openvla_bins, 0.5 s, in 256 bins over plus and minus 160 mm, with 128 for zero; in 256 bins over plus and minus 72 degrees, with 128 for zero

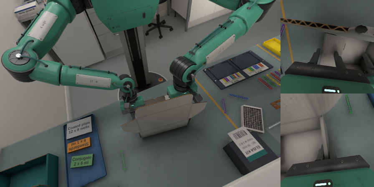R -12 139 723, 25 88 40, -96 28 -1, 14. L 185 50 661, 17 64 75, -96 28 -2, 48. Base. Camera 689, -14 -56 -81

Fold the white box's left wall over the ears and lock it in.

128 128 128 128 128 128 31 127 136 146 94 137 127 83 128 128 128
